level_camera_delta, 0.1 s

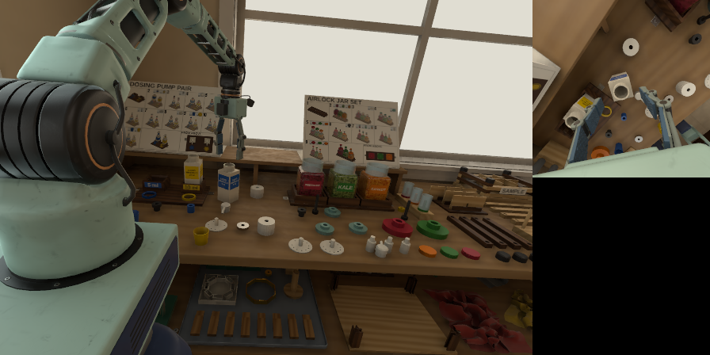R -111 242 889, 1 100 0, 84 -1 -55, 80. Base. Camera 1289, 3 35 94, 100 -8 0

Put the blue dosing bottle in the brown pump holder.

R500501500500500500500 B500500500
